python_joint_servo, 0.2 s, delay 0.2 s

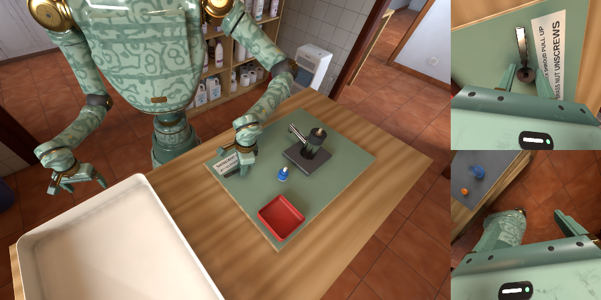R joints 5 -1 13 100 134 126 122, 362 -307 787, 0 0 -100, 0 -100 0, 110. L joints 42 50 -58 103 90 -105 -12, 414 279 870, 0 1 -100, -100 -1 0, 41. Torso joints 400. Base. Camera 828 131 1505, -62 12 -78, 17 99 3
right.servo_j([0.093, -0.018, 0.222, 1.753, 2.342, 2.203, 2.136])
right.gripper.move(0.110)
left.servo_j([0.733, 0.865, -1.011, 1.795, 1.568, -1.825, -0.201])
left.gripper.move(0.041)
torso.move(0.400)
base.move(0.000, 0.000, 0.000)

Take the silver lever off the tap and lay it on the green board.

right.servo_j([0.092, -0.018, 0.222, 1.754, 2.341, 2.204, 2.137])
left.servo_j([0.708, 0.896, -0.972, 1.796, 1.599, -1.757, -0.257])
left.gripper.move(0.054)
